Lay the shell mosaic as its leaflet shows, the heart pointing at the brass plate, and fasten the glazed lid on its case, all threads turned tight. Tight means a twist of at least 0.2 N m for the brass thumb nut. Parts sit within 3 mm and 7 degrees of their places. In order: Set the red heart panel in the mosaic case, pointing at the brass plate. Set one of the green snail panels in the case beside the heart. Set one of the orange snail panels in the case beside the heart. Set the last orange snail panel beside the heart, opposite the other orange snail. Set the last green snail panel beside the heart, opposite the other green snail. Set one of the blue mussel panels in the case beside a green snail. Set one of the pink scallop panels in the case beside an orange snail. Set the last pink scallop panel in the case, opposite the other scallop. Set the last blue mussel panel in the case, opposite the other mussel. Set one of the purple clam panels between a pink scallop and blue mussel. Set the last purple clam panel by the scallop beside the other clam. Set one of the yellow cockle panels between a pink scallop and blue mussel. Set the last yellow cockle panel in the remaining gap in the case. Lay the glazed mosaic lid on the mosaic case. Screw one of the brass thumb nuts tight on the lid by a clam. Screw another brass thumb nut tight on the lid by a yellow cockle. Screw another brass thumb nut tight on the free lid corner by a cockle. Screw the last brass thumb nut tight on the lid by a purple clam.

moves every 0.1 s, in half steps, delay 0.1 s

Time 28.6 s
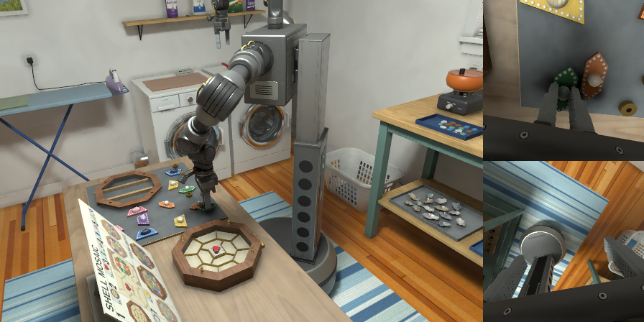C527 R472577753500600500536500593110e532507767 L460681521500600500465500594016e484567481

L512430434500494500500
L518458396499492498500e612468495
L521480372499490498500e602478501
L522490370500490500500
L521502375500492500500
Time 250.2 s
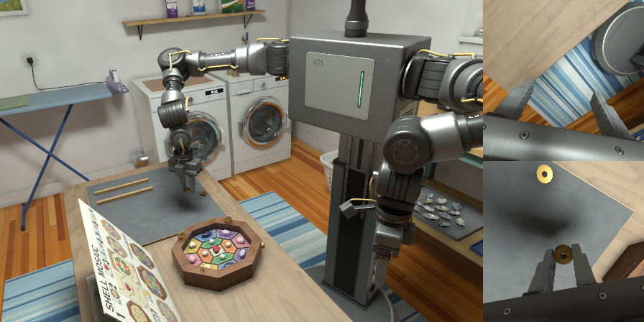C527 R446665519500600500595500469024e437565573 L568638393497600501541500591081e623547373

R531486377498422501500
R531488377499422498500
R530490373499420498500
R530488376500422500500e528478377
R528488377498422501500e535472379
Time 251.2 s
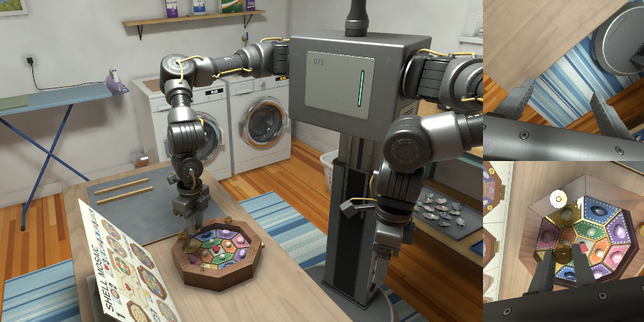C527 R460659458500600501551499586024e451559509 L568638394497600501541500591081e622547373

R523514408497440500500
R518512426499452498500
R511510448500468500500
R507508465498482501500
R504506483498492501500
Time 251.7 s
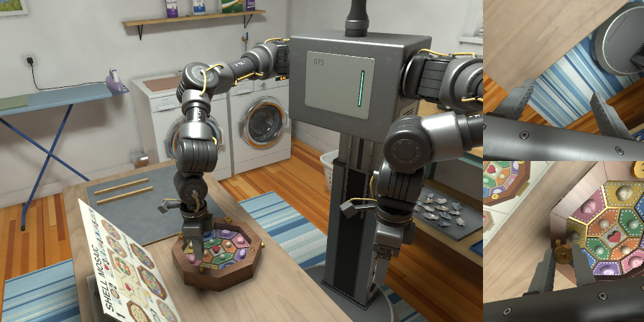C527 R465662435500600500503499600024e467562489 L568638393497600501541500591081e622547373

hold
hold
R498500501
hold
hold
R502516499500502500500
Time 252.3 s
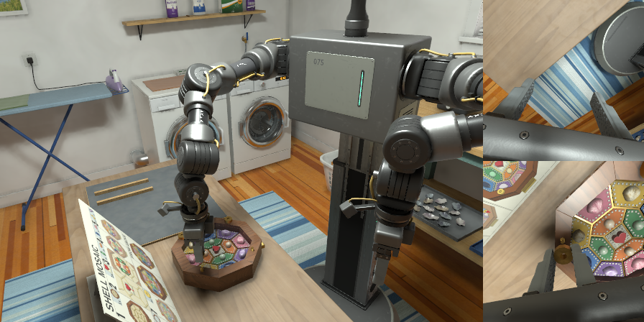C527 R465662434500600500501500600024e469562488 L568638394497600501541500591081e622547373

R502532499500504500500
R502540499500506500500
R502536499
R502528499
R500522500
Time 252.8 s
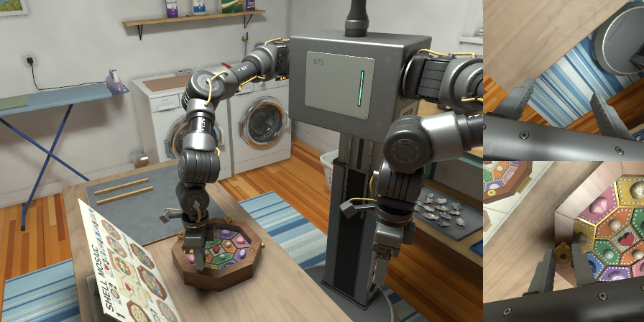C527 R466669433500600500504500600024e471568486 L568638393497600501541500591081e623547373

R498516501
R498514501
R500510500
hold
hold
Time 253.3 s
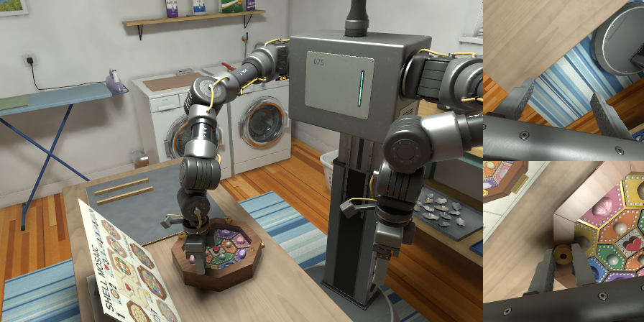C527 R465672433500600500504500600024e472571486 L568638394497600501541500591081e623547373

R500502500500544500500
R500502500500590500500
R500502500500612500500
R500502500500612500500
R501502502500612500500
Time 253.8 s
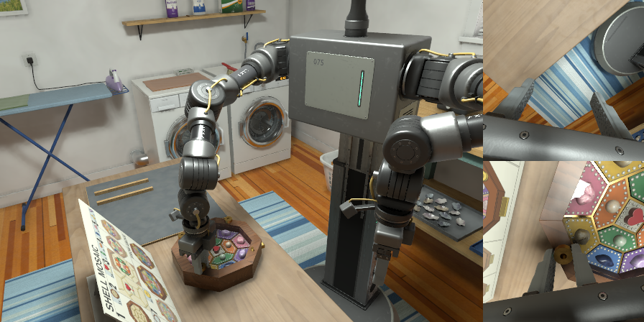C527 R465672433500600500552500586024e471574487 L568638393497600501541500591081e623547373

R501502502500612500500
R503502500500614500500
R503502500500612500500
R503502500499612498500
R503502500499612498500
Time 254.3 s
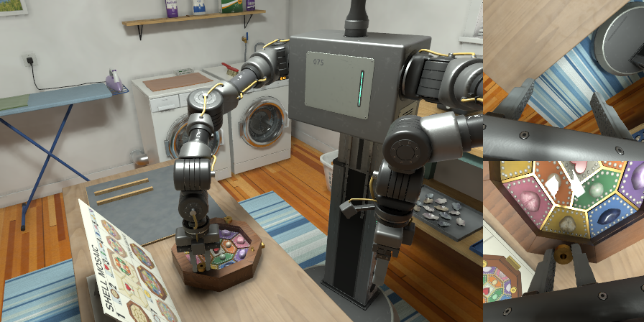C527 R465672433499600500600501502024e472580488 L568638393497600501541500591081e623547373

R503502500499612498500
R503502500500612500500
R503502500500612500500
R503502500500612500500
R503502500499612498500
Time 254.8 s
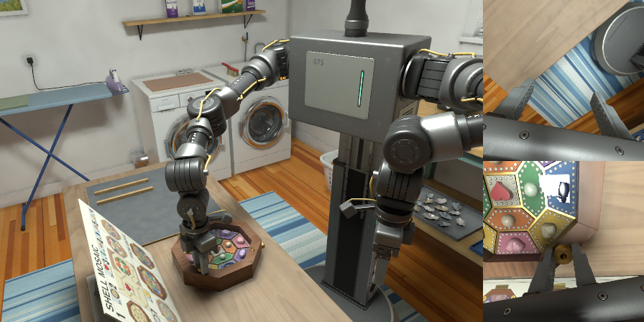C527 R465672433499600500564500423024e472585489 L568638393497600501541500591081e623547373

R503502500499612498500e498504501
R503502500500612500500e500496500
R500502500500612500500e499492498
R500502500500612500500
R500502500500612500500e499496498
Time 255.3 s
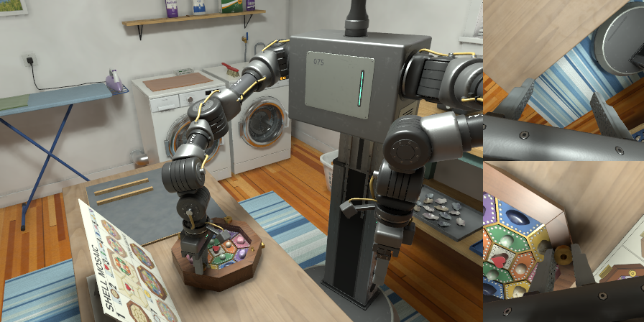C527 R465672433500600500469500405023e473586490 L568638394497600501541500591081e622547373

R501502502500612500500e497492500
R501502502500612500500
R501502502500612500500
R501502502500614500500
R501502502500614500500
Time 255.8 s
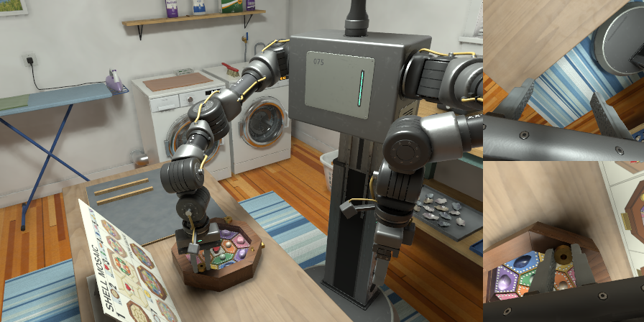C527 R465673433500600500401500484023e473587489 L568638393497600501541500591081e622547373

R501502502498612501500
R501502502498612501500
R503502500500604500515
R503502500500572500500
R501502502500524500500
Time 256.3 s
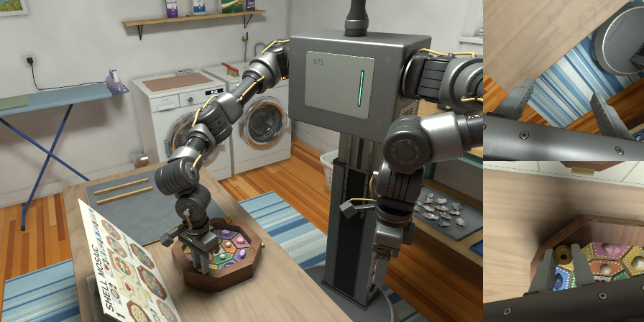C527 R465673433500600500432499574027e475591490 L568638393497600501541500591081e622547373

R500504500500462500500
R499504498500414500500e492482499
R499502498500390500500
R498500501500386500500
R500500500502386499500e493474498
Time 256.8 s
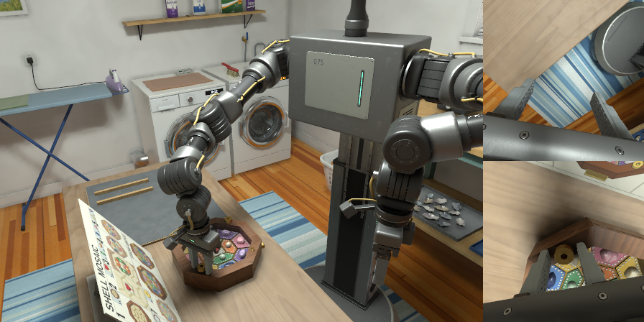C527 R466673433499600500415499553038e474589490 L568638394497600501541500591081e622547373

R500500500502386499500
R499502498500386500500
R500502500500386500500
R498502501500386500500
R500502500500386500500
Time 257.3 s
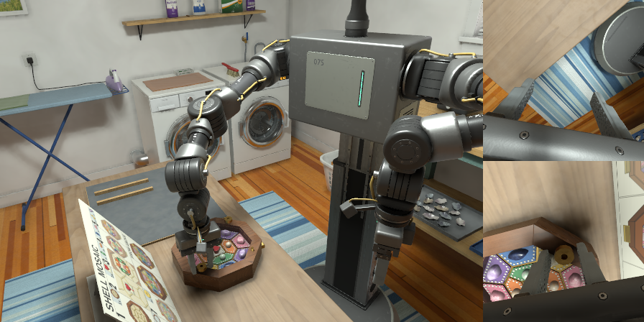C527 R466673433499600500411500455038e472585489 L568638393497600501541500591081e623547373

R500502500500384500500e493472492
R500502497500386500500
R499500498500388500500
R500502500500388500500
R500502500500386500500
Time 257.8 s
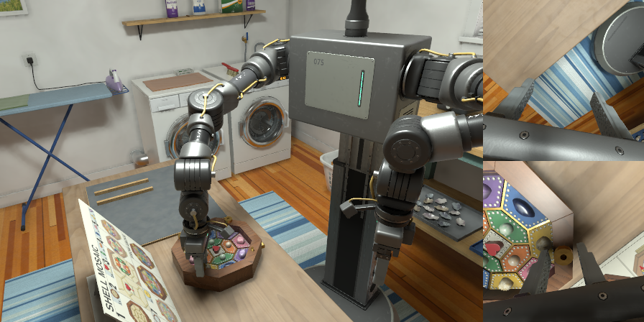C527 R465673433499600500502500400038e472579488 L568638393497600501541500591081e623547373

R498502501500384500500
R500500500502384499500
R500500500500386500500
R502502499500386500500
R498502501500386500500e499480498
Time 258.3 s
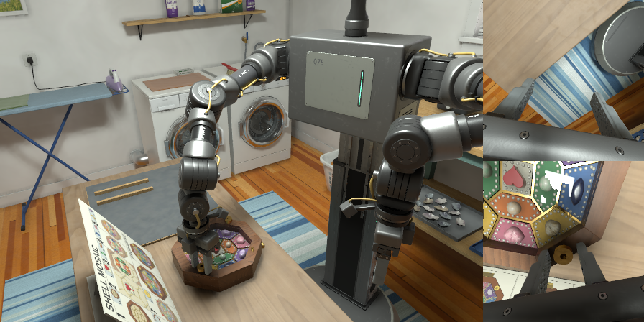C527 R466672433500600500586500449038e472573487 L568638394497600501541500591081e622547373

R500502500500386500500e499490498
R497502500500388500500e497498500
R499502498500386500500e498498501
R500502500502386499500e501494502
R500500500500386500500e497490497
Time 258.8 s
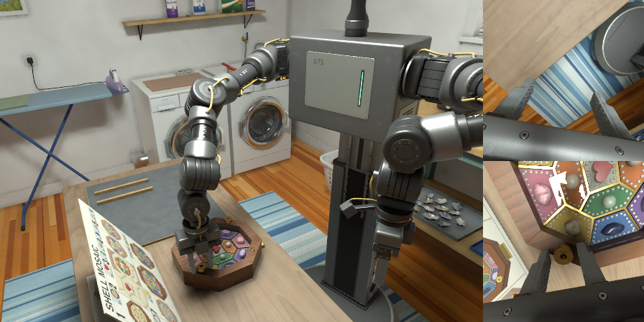C527 R465673433500600500589500546038e472572486 L568638394497600501541500591081e622547373

R500502500500386500462e498488501
R500502500500384500500
R500502500500394500500
R500500500500430500500
hold
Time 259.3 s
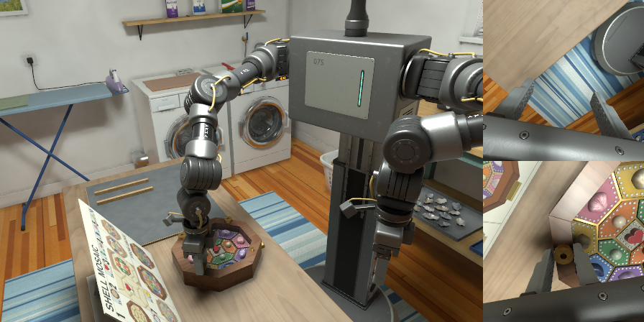C527 R465672433500600500508500600025e473569485 L568638394497600501541500591081e622547373

hold
hold
hold
hold
R500502500500544500500
R500502500500588500500
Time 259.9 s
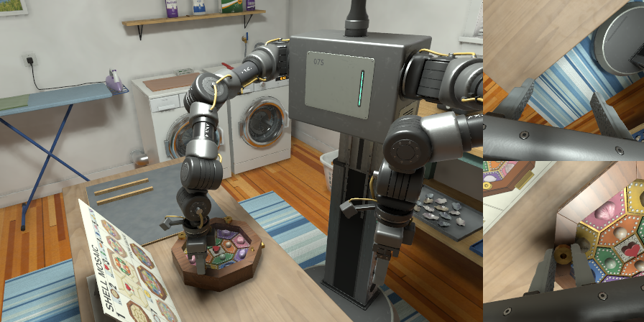C527 R465672433500600500496500600023e473568485 L568638393497600501541500591081e622547373

R500502500500610500500
R500502500500612500500
R500502500500614500500
R500502500500612500500
R500502500500612500500
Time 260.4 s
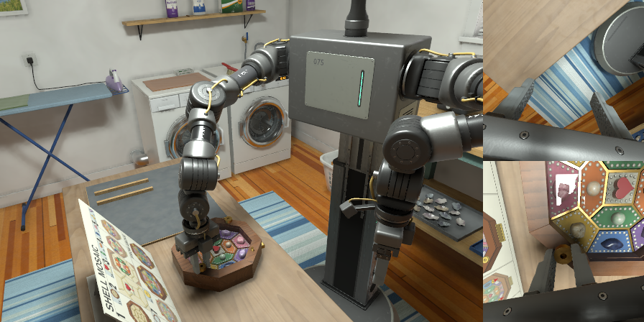C527 R465672433500600500582500557023e472574487 L568638393497600501541500591081e623547373

R500502500500612500500
R500502500500612500500
R500502500498612501500
R500502500498612501500
R500502500500614500500
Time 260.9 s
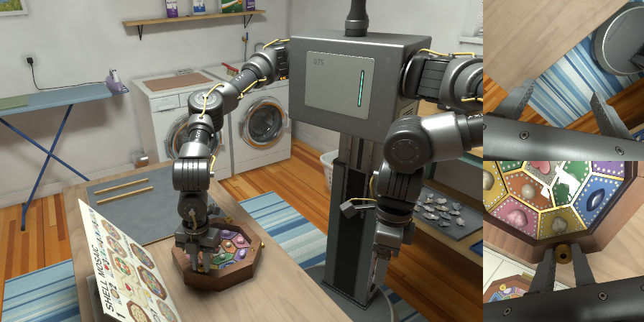C527 R465672433500600500593500462023e472580488 L568638393497600501541500591081e623547373

R500502500500612500500
R500502500500612500500
R500502500500612500500
R500502500500612500500
R500502500500612500500
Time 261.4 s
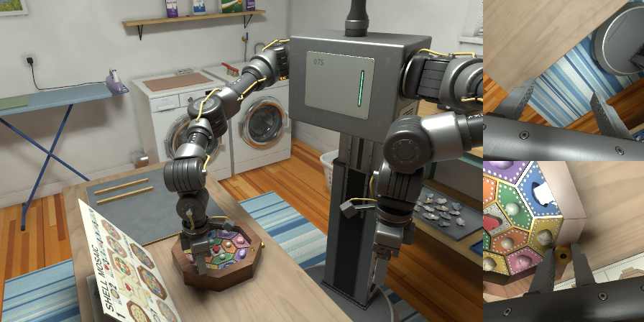C527 R465673433500600500517500402023e473585489 L568638393497600501541500591081e623547373

R500502500498612501500e496502501
R500502500500612500500
R500502500500610500500e497492500
R500502500500612500500
R500502500500612500500e497494500
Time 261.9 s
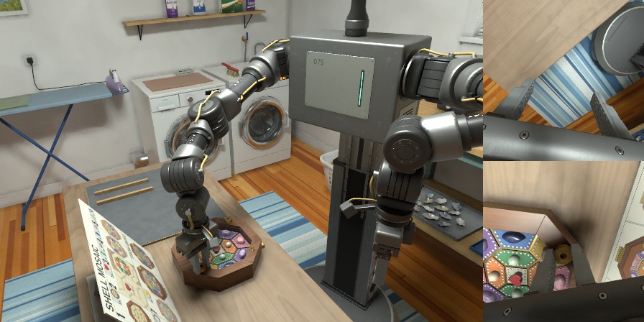C527 R465673433500600500427500432023e473587490 L568638394497600501541500591081e622547373

R500502500500612500500
R500502500500612500500
R500502500500612500500
R500502500500614500500
R500502500501612502500
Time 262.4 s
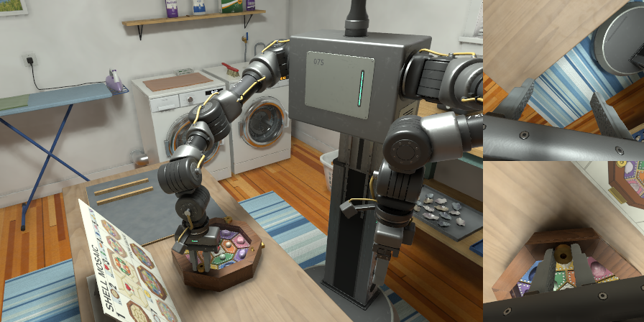C527 R465673433500600500401500515023e473588490 L568638393497600501541500591081e622547373

R500502500501606502515
R500502500500570500500
R500502500500522500500
R500502500500462500500
R500502500500414500500
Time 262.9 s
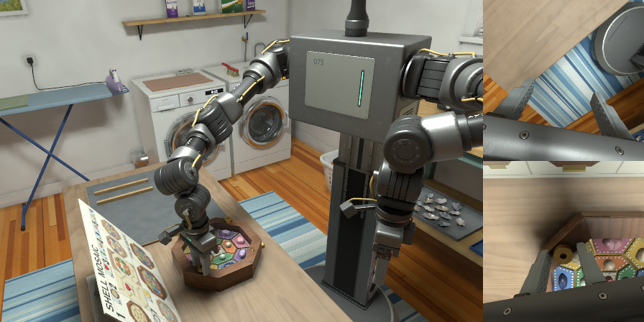C527 R465673433500600500432500574038e474591490 L568638394497600501541500591081e622547373

R500502500500390500500
R500502500500386500500
R500502500500388500500e489472496
R500502500500386500500
R498502501500384500500
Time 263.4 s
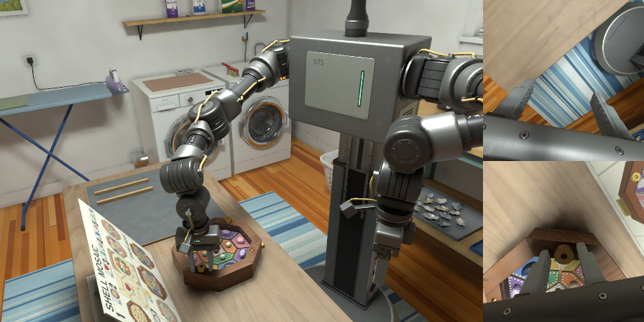C527 R465673433500600500401500486038e473587490 L568638394497600501541500591081e622547373

R500502500500386500500
R500502500500388500500
R500500497500386500500
R500502500500386500500
R500502500500386500500e495468497
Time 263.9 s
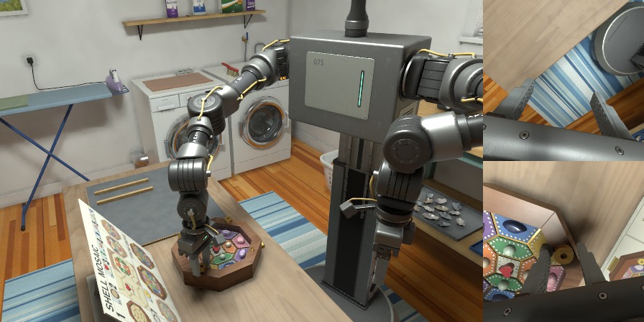C527 R465673433500600500460500408038e472583489 L568638394497600501541500591081e623547373

R498502501500386500500
R500500500500386500500
R500502500500386500500
R499502498500386500500
R500502500500386500500
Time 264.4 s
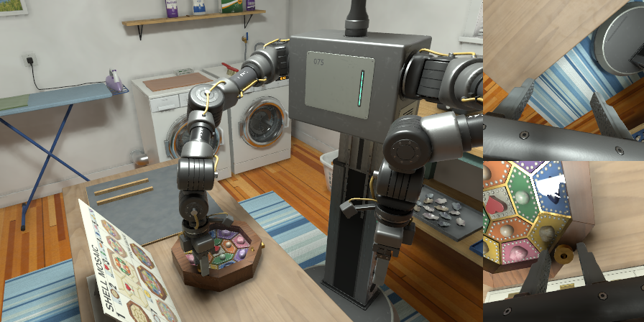C527 R465673433500600500558500418038e472577488 L568638394497600501541500591081e622547373

R500500497500386500500
R500502500500386500500
R500502500500386500500e499484498
R500502500500386500500e495496504
R500502500499386498500e494498502
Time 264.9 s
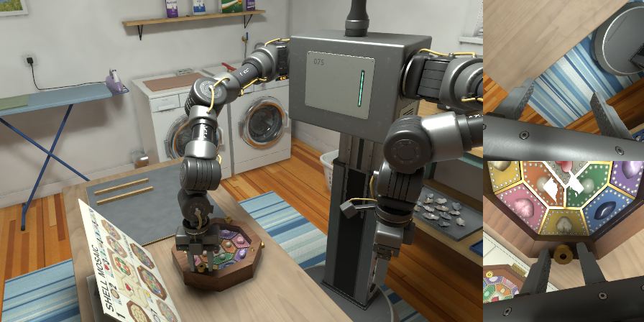C527 R466673433500600500600500507038e472571486 L568638394497600501541500591081e622547373

R498502501502386499500e500494503
R498502501500388500500e497490497
R500502500500388500500e497492500
R499500498500386500462
R500502500500386500500
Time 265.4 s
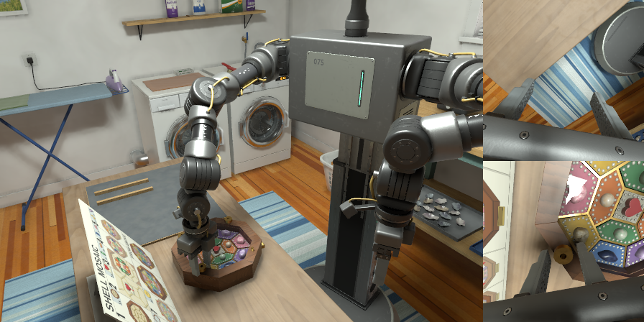C527 R465673433500600500555500583038e472571486 L568638394497600501541500591081e622547373

R500502500500392500500
R501502502502432499500
R501502502502474499500
R501502502500496500500
hold
